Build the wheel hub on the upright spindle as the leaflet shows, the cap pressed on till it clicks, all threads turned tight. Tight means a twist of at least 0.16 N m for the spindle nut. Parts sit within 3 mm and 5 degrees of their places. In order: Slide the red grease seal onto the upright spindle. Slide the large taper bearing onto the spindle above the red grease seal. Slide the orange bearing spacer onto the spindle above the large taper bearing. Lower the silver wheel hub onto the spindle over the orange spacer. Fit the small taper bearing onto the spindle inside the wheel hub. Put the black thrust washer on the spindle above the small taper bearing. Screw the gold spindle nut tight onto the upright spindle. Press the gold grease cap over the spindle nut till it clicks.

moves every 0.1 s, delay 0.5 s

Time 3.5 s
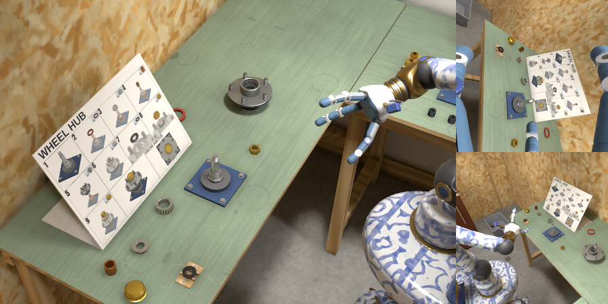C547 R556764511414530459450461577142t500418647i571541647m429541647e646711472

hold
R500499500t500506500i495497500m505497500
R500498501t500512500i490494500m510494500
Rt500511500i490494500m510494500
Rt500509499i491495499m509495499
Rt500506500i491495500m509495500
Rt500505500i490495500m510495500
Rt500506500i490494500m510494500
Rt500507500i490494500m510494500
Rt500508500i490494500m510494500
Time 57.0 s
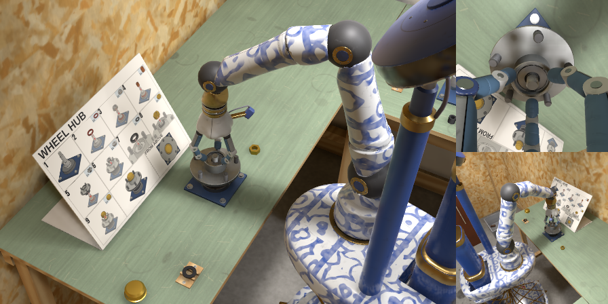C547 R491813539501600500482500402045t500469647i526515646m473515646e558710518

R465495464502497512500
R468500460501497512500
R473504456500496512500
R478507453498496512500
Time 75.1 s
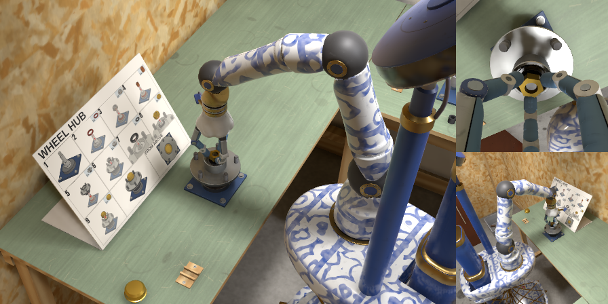C547 R491813539501600500600499496026t500480646i516511646m480509647e555710509

R501500500500442500500t500499501i501500501
R500500500500442500500i502500501m500501501
R500499500500442500500
R500500500500442500500
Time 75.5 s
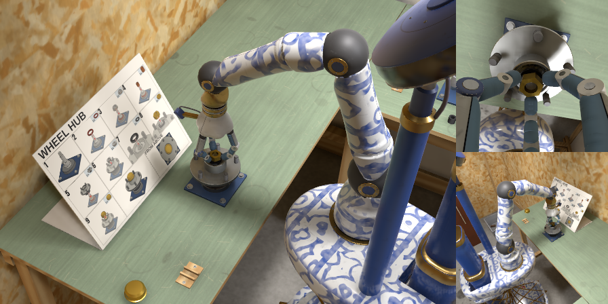C547 R491813539501600500572499570032t500476646i519512646m478511646e555710510

R500500501500442500500
R500500501500443500500
R500500500500443500500
R500500500500442500500
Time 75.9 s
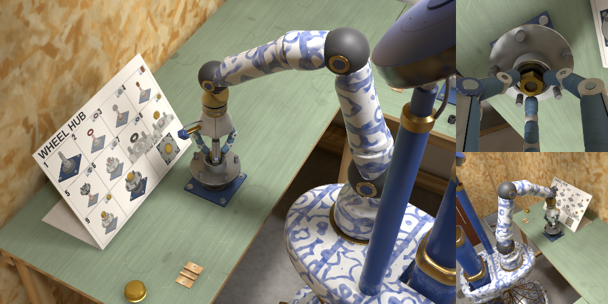C547 R491813539501600500493500600034t500475646i521512646m478512646e556710512

R500500500500442500500
R500500500500442501500
R500500500500442501500
R500499500501443500500
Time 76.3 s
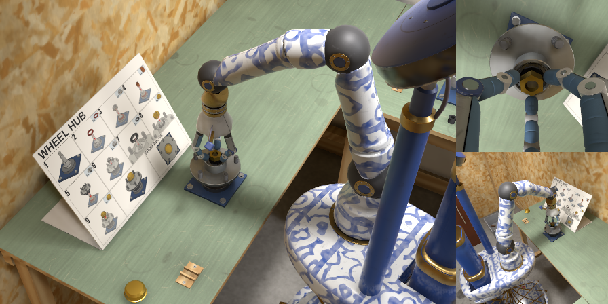C547 R491813539501600500414501551035t500475647i522512647m477512647e556710513

R500500500501442500500
R500500500500442500500
R501500500500442500500
R500500500501444500500t500503500i497499500m503499500
